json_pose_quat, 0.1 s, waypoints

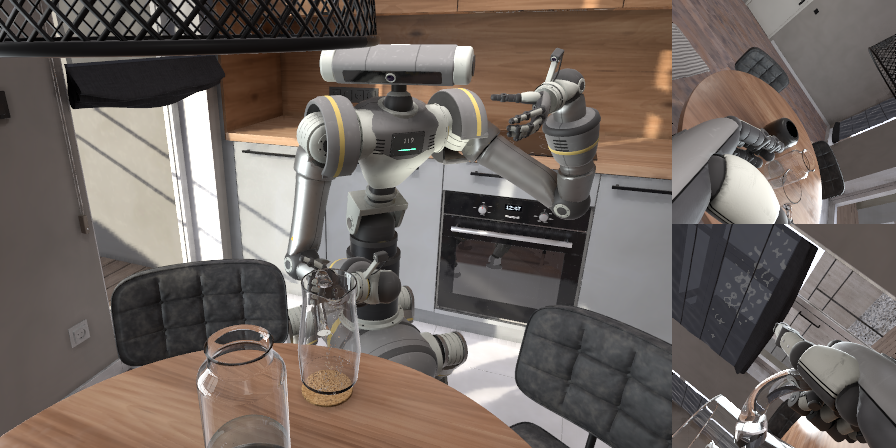R 467 -342 953, 69 -69 20, -72 -69 11, 0, tips 54 80 67, 18 32 53, 4 35 48, -10 35 47, -24 36 50. L 463 74 1264, -26 -96 -4, -90 23 38, 81, tips 13 10 103, 18 -89 104, 3 -89 105, -11 -90 102, -24 -88 86. Camera 1287 -598 1416, -87 33 -36, 36 93 -1
{"right": {"position": [0.467, -0.342, 0.953], "rotation": [0.335, 0.598, -0.210, 0.697], "gripper": 0.000, "thumb": [0.054, 0.080, 0.067], "index": [0.018, 0.032, 0.053], "middle": [0.004, 0.035, 0.048], "ring": [-0.010, 0.035, 0.047], "little": [-0.024, 0.036, 0.050]}, "left": {"position": [0.463, 0.074, 1.264], "rotation": [0.620, 0.540, -0.479, 0.307], "gripper": 0.081, "thumb": [0.013, 0.010, 0.103], "index": [0.018, -0.089, 0.104], "middle": [0.003, -0.089, 0.105], "ring": [-0.011, -0.090, 0.102], "little": [-0.024, -0.088, 0.086]}}

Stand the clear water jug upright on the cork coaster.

{"right": {"position": [0.467, -0.342, 0.954], "rotation": [0.331, 0.596, -0.215, 0.699], "thumb": [0.053, 0.081, 0.067], "index": [0.019, 0.035, 0.049], "middle": [0.004, 0.038, 0.046], "ring": [-0.010, 0.037, 0.046], "little": [-0.024, 0.037, 0.052]}, "left": {"position": [0.462, 0.074, 1.264]}}
